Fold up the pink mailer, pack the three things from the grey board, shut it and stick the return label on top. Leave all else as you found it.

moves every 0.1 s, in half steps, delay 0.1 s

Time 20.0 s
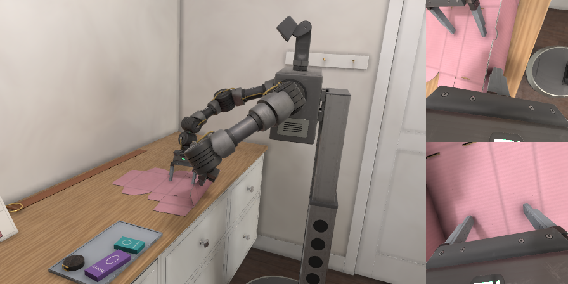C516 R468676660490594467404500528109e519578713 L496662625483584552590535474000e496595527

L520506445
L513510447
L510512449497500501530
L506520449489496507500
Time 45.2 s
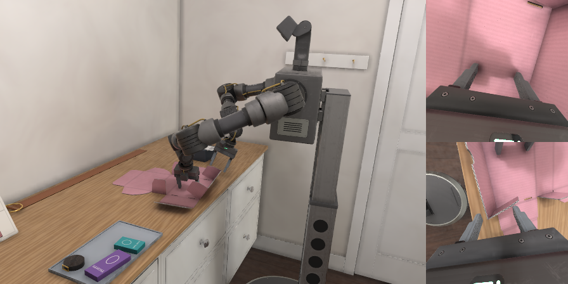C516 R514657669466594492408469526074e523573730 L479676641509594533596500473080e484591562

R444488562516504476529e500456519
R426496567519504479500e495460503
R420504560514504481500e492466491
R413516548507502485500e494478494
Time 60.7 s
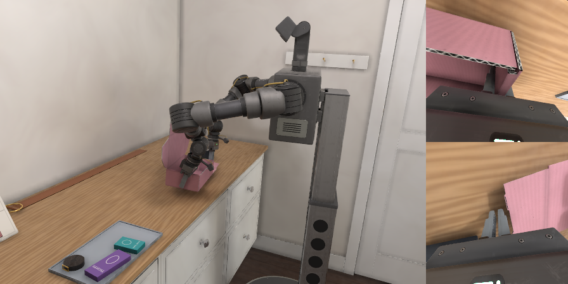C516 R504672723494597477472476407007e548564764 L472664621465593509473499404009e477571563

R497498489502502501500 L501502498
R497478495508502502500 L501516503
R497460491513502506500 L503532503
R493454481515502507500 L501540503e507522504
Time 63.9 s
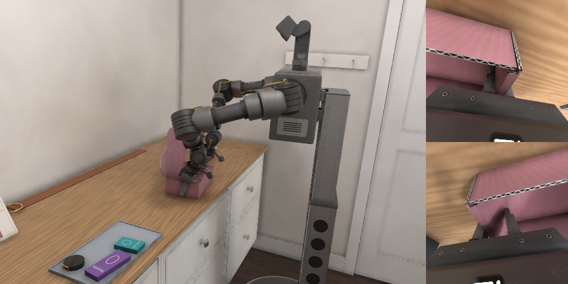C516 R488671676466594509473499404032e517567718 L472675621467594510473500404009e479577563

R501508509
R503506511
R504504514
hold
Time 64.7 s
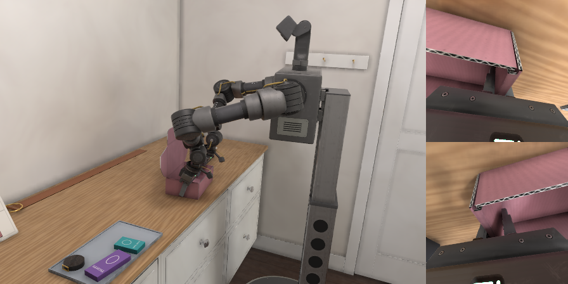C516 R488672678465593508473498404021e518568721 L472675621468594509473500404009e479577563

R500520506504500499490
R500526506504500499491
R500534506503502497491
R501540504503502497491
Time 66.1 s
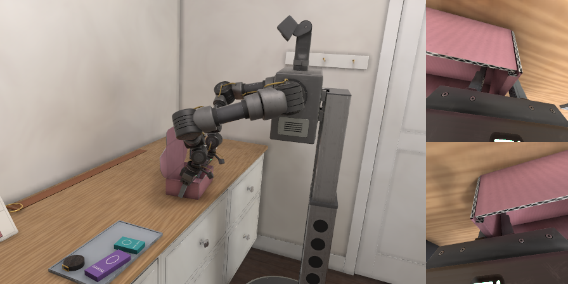C516 R489674678466594509472499404015e519570720 L472675621466594509473500404044e479577564

R486490498
R491496495501500503476
R497500495
R499498496
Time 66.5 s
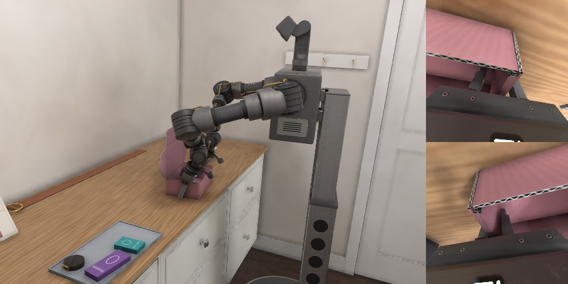C516 R487673678466594509473500404011e518569719 L472675621467594509473500404044e479577564

R499496497
R499494502
hold
R501498504500500500506
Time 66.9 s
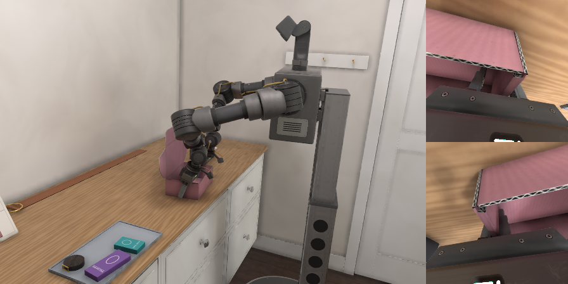C516 R487673678466594510473501404009e518569719 L472675621467594509473500404044e479577563

hold
R499502504
R499508502
R499514502
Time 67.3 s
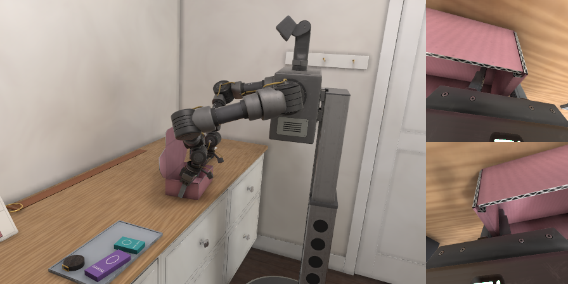C516 R487673678466594510473501404009e518568719 L472675621467594509473500404044e479577564

R499518502
R499524502500500500500
R501528503
R501532503
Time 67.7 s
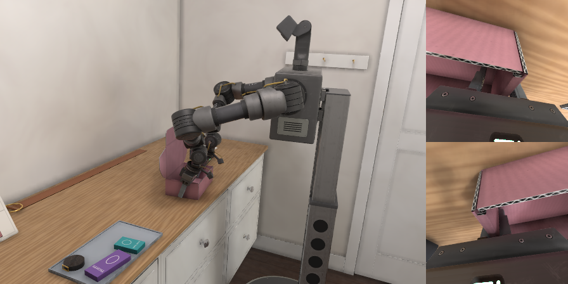C516 R487674678466594509474500404010e518570720 L472675621466594509473500404044e479577564

R499530502
hold
hold
hold
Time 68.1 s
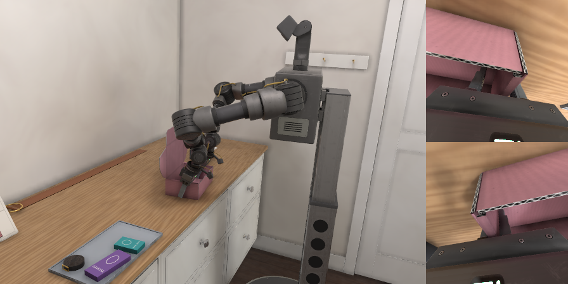C516 R488675678469595509473500404009e519570720 L472675621466594509473500404044e479577564

R497500503502500507540 L494486498501498503506
R497476503502502507540 L492464498501496503532
R497454503499514504540 L494450498503486499500
R506442500493526496540 L505450497501474490500
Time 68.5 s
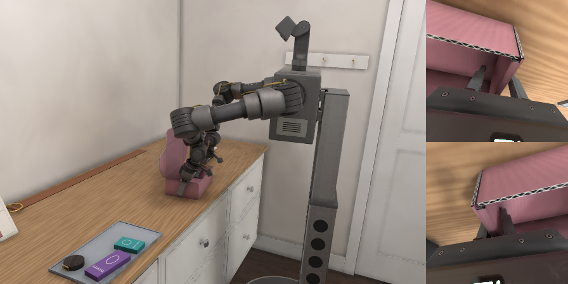C516 R487672679468594509472500404028e518569720 L471670621466594509475500403055e478575563

R511440499491532489540 L509450497502466486500
R509442499492534487527 L509454499501466484500
R508448501492536487500 L508458496501466484500e491456510
R511452504490536486500 L506460494501466484500e490444511
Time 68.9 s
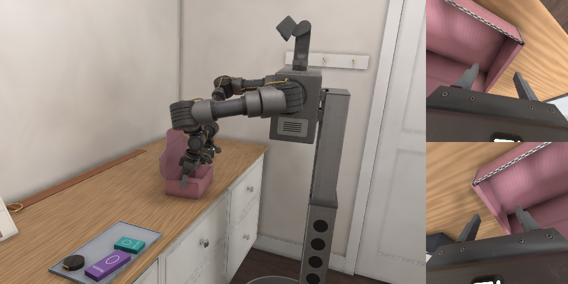C516 R489660679477597510451497413076e518562722 L473660621474597504498503400076e477569564

R518456508490534486500 L510462489501466484500e492444506
R525460512489534488500 L516464488501466484500e494448500
R533468515489534488500 L520470483503466484500e497466489
R536474520490534486500 L521474481503466484500e499482477
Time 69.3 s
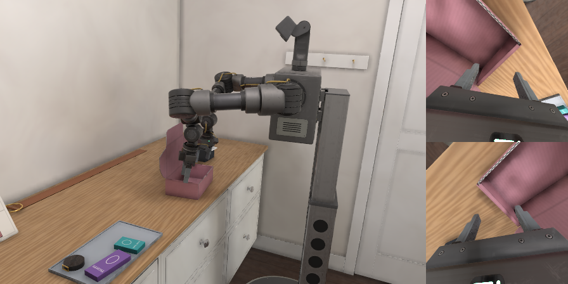C516 R493651680487599506431496428076e519557726 L475653618485599500522504403076e475558565

R539482523490536484500e514478534 L522480478502466482500e500488473
R542486526490536486500e516472537 L524482476502466482500e500482473
R548490528490534486500e520480542 L528486471501466484500e500476475
R550490529490534486500 L531488470503468484500e500480466
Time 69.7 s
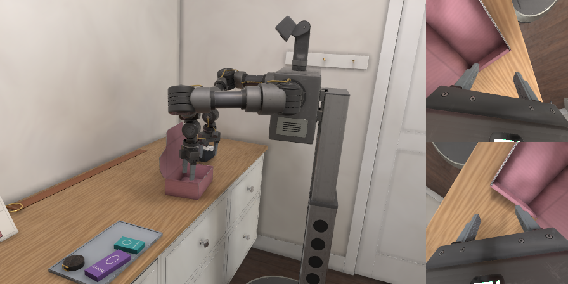C516 R501648685498600501415499448076e522552734 L480649614497600500546501411076e475554560

R551490531490534486500 L531488470503468484500
R549490530490534486500 L533490469502466482500
R548490528490534486500 L531490468502466482500
R548490528490536486500 L532492466503466484500
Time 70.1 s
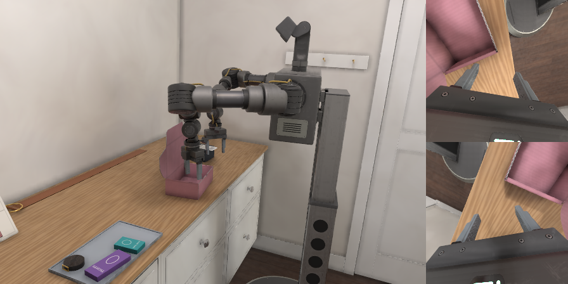C516 R511646691507600493405504470076e529552745 L486646607508600502565496425076e476552552

R550490529490534486500 L531490468503466484500
R550490529490534486500 L531490468501466484500
R550490529490534486500 L533490469501468484500
R549490530490534486500 L533490469503468484500
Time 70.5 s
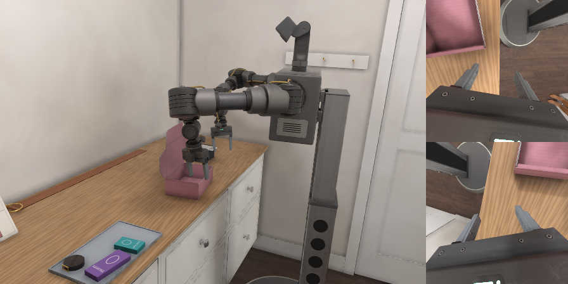C516 R521643697513598484401512494076e538553756 L493644601518598506581489442076e478553541

R547490530489534488500 L531490468504466482500
R548490528489534488500 L531490468504466482500
R548490528492534487500 L531490468501466484500
R543492524492530487500 L530490472502470486500
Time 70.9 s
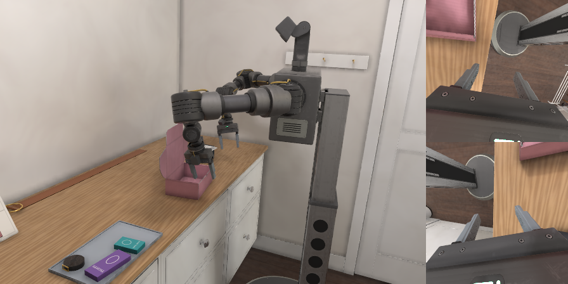C516 R531641703516595473404521517076e551554768 L499642594527595514591480463076e483555529

R526496517494518492500 L518494483501482490500
hold
R500500500
R498500499500500500500 L498502499500500500500
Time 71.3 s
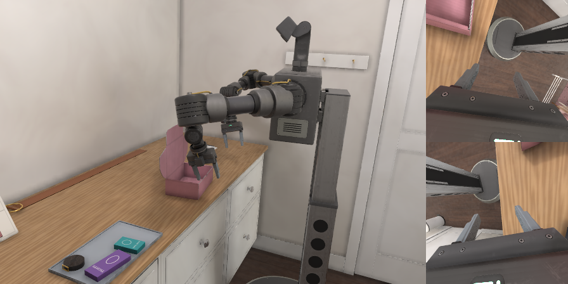C516 R536640706517593468407526527076e560555773 L502641591531594518593475473076e486555521

R500500500
hold
hold
hold
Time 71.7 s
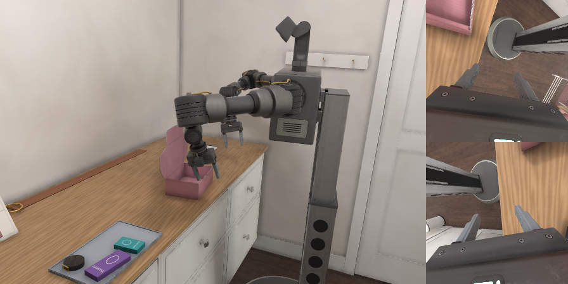C516 R536640706517593468407526527076e560555773 L502641591531594518593475473076e486555521

R502500501e498490499 L503498499
Re500494500 L504498499
R503498499
hold
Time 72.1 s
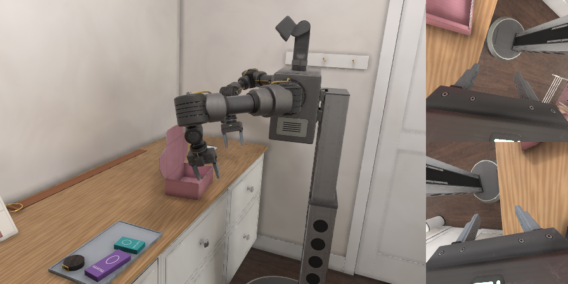C516 R536640706517593468407526527076e560554773 L503641591531594518593475473076e486555521

hold
hold
B499500499
B494500493
B483500482
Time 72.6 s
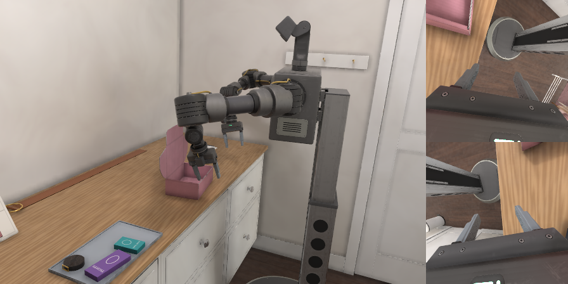C516 R536640706517593468407526527076e560554773 L503641591531594518593475473076e486555521

B470501468
B458502454
R514496502 L512494502 B449503445
L508496502 B442503440
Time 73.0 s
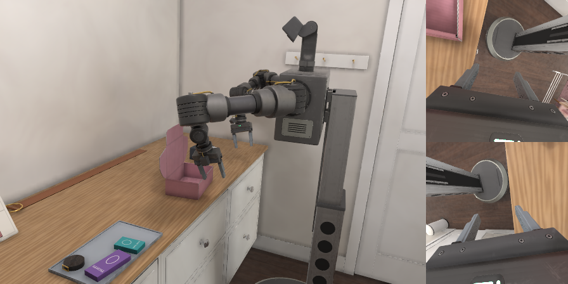C516 R553640707515593467410527534076e583554773 L511641596532593515590474466076e489555527

B437504436
B435504433
B436504434
B438504437
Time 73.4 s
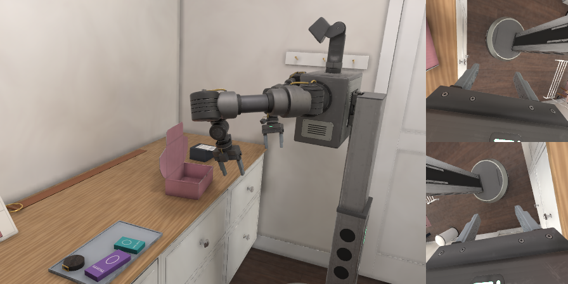C516 R596640706508593465418526551076e636554765 L533641605534594509582475449076e498555541

B444504443
B452503452
B463502465
R492502499 B475501477
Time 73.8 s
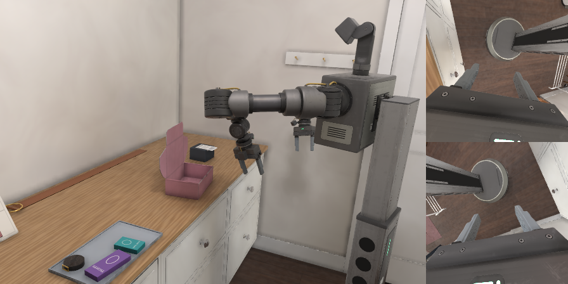C516 R634640698501593464428526564076e683554748 L554640609535594503572475436076e508555553

L491504501 B487501488
R491502501 L494502500 B497501501
B501501512
B501501522
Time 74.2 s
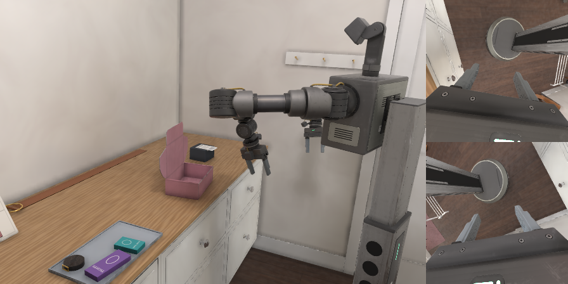C516 R642640694500593464430526567076e694554743 L559640608535594502570475433076e511555554

L499500497 B501501532
R501498496 B501501542
B502501551
R496500499 B502501559
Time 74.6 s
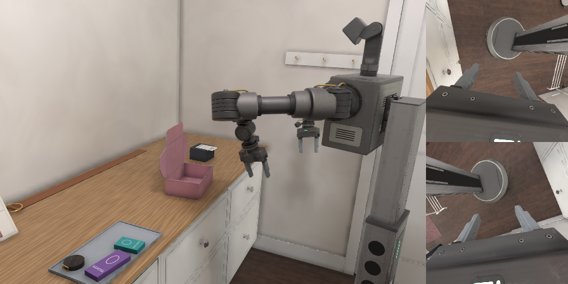C516 R632640692503593464425526560076e679554745 L557640599535594505576475440076e515555541

L498502499 B502501566
B502501571
B502501576
B502501579
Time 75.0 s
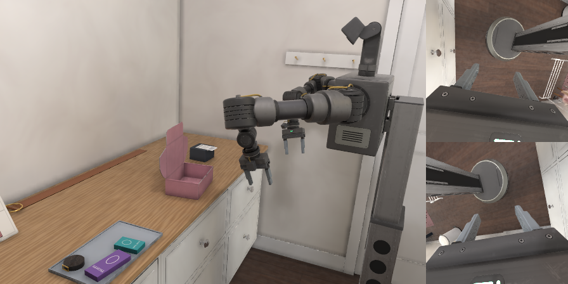C516 R611640685510593465415526545076e648554746 L556641579534594511586475455076e526555513

L501500498500498500500 B502501582
L501500498 B502501580
B502501579
B502501577
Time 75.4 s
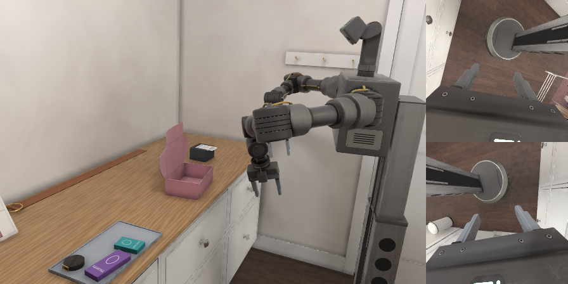C516 R590640670518593469406526523076e611554738 L561641554530594519594475477076e547555483

B502501573
B501501568
B501501561
L499498502 B501501554
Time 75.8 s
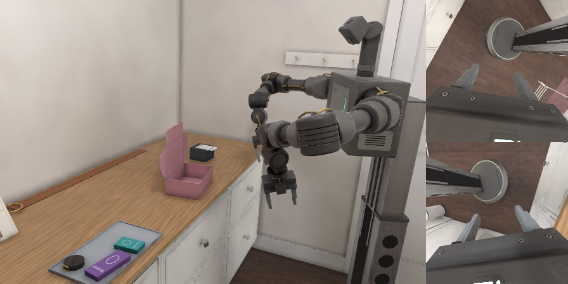C516 R574640655524593473404526505076e579554724 L569641535525594525597475496076e572555461

B501501544
B500501535
R501500503 L499500502500502500500 B500501525
B500501514
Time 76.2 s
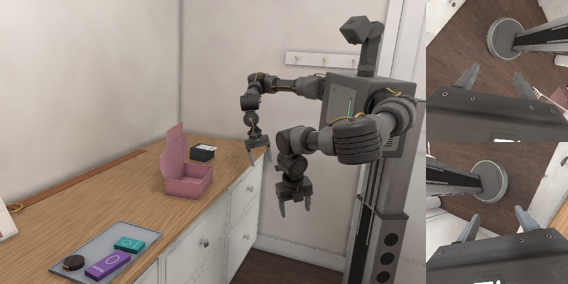C516 R565640640528593477404526489076e560554711 L578641521521593529596475512076e590555450

R501500504 L501500504 B502501503
L499500504 B509501490
R499500502 B520501475
R496502501 B533500456
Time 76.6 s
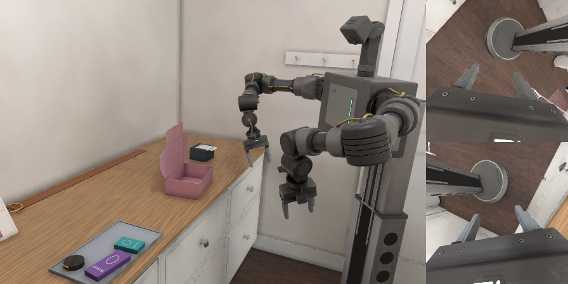C516 R563640638528593478404526487076e556554709 L579640519520594529596475513076e592555449

B544498438
L490502505 B553497427
R496504507 B560496422
B564495417
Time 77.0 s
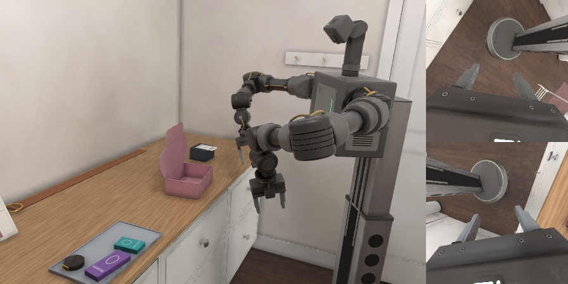C516 R554640646526593475403526497076e556554720 L557641526523593527597475503076e556555457

B566494415
B565493418
B562494424
B556494434
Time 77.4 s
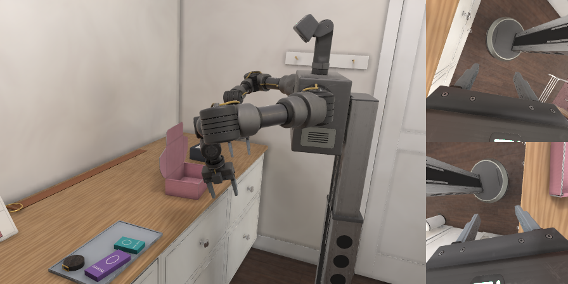C516 R541640670519593469406526522076e561554739 L514641554530593520594475478076e501555483

B547495445
B538496456
B526497474
R504496495 L506498494 B513497488
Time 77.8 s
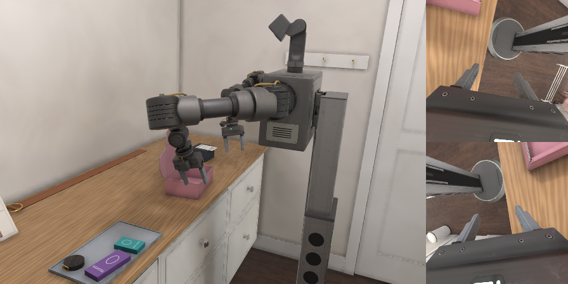C516 R535641689513593466411527537076e567554752 L488641579533593514589474463076e465555511

R501496492
R502496492 L505498491
L504498495
hold
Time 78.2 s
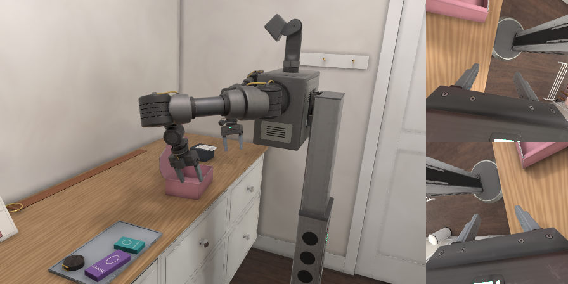C516 R534640690513593466412526539076e567554754 L486641581533593514588475461076e460555514

hold
hold
hold
hold
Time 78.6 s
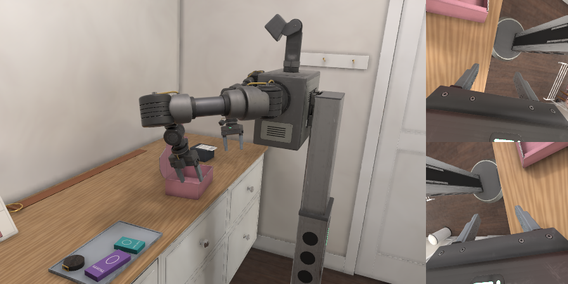C516 R534640691513593466412526539076e567554754 L486641582533593514588475461076e460555514

L483502469499502504500 B500500500
L465508440498504506500
L452510421498504508500
L449512416498504508500
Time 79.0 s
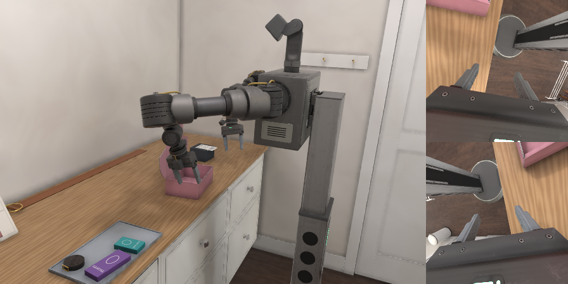C516 R535640691512593466412526539076e567554754 L482641576531594513588476460076e462555510

L450510415498504508500
L449510416498504508500
L449510416497504510500e529490450
L449510416497504510500e529486455
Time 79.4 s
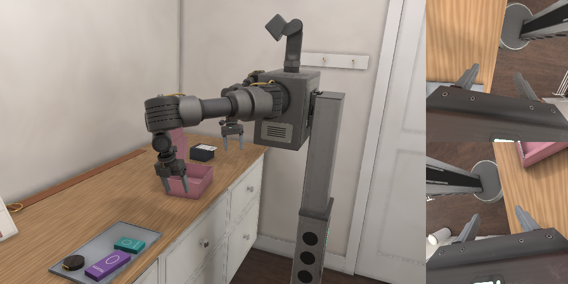C516 R535640690512593466412526539076e567554754 L472643558527596511588480457076e468554497

L448510418498504508500e527492460
L447510416498504508500
L448512414497504510500
L450510415497504510500
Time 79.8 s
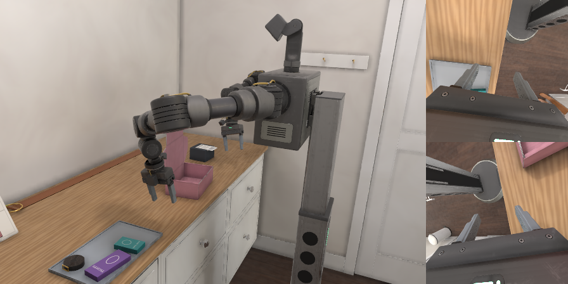C516 R535640691512593466412526539076e567554754 L461646541522597509588485455076e474552488

L449510416495504509500
L449510416495504509500
L449510416497504510500
L447510416497504510500
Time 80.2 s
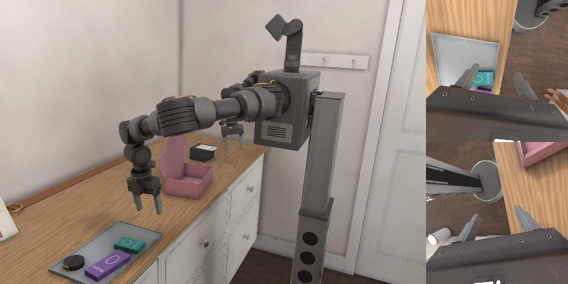C516 R535640691512593466412526539076e567554754 L450648524516599506587489453076e479553483

L447510416497504510500
L449510416497504510500e502496494
L449510416498504508500
L448510418497504510500
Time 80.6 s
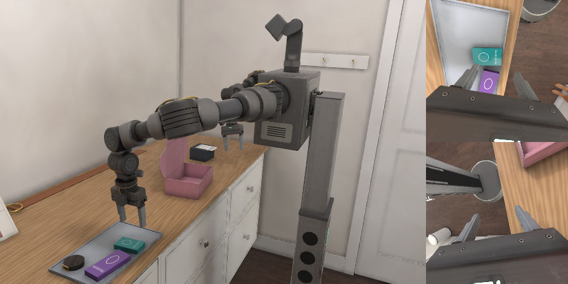C516 R534640690512593466412526539076e567554754 L440650507510599504586493450076e481553480

L448512418495504509500
L448510418497504510500
L450510421497504510500
L452510426498504508500
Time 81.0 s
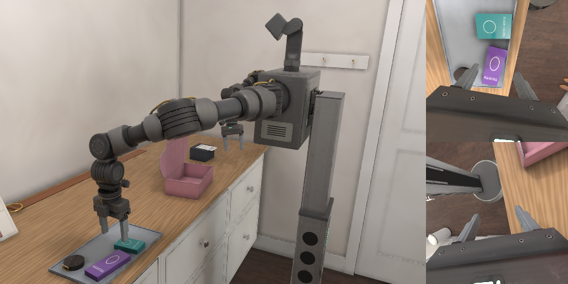C516 R535640691512593466412526539076e567554754 L429652490505600502585497448076e480554482

L461508439498504508500
L470506457
L484502478497502503500
L494500494
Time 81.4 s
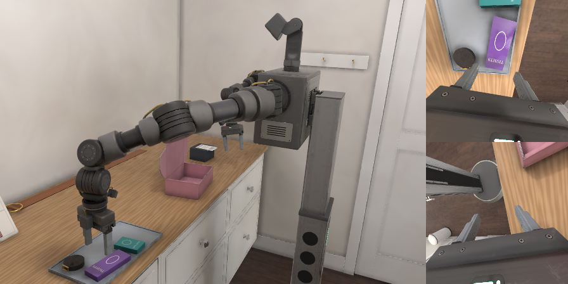C516 R534640691512593466412526539076e567554754 L421654476500600501584500445076e476557487

hold
hold
L511518518500498500500
L522540536
